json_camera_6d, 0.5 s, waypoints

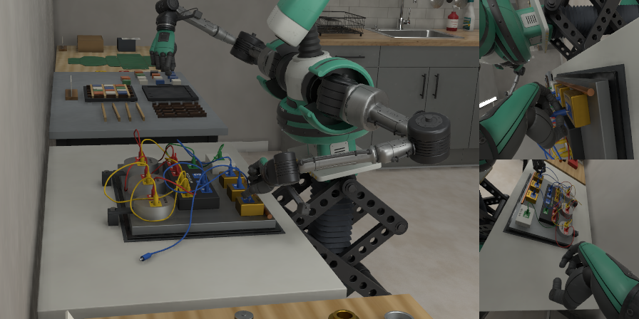R -221 -273 2327, 6 89 45, -13 46 -88, 11, tips 17 28 106, 17 66 108, 7 43 74, -10 40 66, -22 39 59. L 15 83 1803, -74 42 53, -45 30 -84, 1, tips 17 -35 106, 18 -58 108, 7 -43 74, -10 -40 66, -21 -39 59. Base. Camera 680, 4 -96 -29
{"right": {"position": [-0.221, -0.273, 2.327], "rotation": [0.990, 0.010, -0.140, -0.129, 0.456, -0.880], "gripper": 0.011, "thumb": [0.017, 0.028, 0.106], "index": [0.017, 0.066, 0.108], "middle": [0.007, 0.043, 0.074], "ring": [-0.010, 0.040, 0.066], "little": [-0.022, 0.039, 0.059]}, "left": {"position": [0.015, 0.083, 1.803], "rotation": [0.510, 0.860, 0.032, -0.447, 0.296, -0.844], "gripper": 0.001, "thumb": [0.017, -0.035, 0.106], "index": [0.018, -0.058, 0.108], "middle": [0.007, -0.043, 0.074], "ring": [-0.010, -0.040, 0.066], "little": [-0.021, -0.039, 0.059]}, "base": [0.000, 0.000, 0.000]}

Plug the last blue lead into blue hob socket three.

{"right": {"position": [-0.221, -0.273, 2.327], "rotation": [0.990, 0.009, -0.140, -0.129, 0.456, -0.880], "gripper": 0.011, "thumb": [0.017, 0.028, 0.106], "index": [0.017, 0.067, 0.108], "middle": [0.007, 0.044, 0.074], "ring": [-0.010, 0.040, 0.066], "little": [-0.021, 0.039, 0.059]}, "left": {"position": [0.015, 0.083, 1.803], "rotation": [0.509, 0.860, 0.032, -0.447, 0.296, -0.844], "gripper": 0.000, "thumb": [0.018, -0.042, 0.103], "index": [0.020, -0.050, 0.103], "middle": [0.007, -0.043, 0.071], "ring": [-0.010, -0.040, 0.063], "little": [-0.021, -0.039, 0.057]}, "base": [0.000, 0.000, 0.000]}
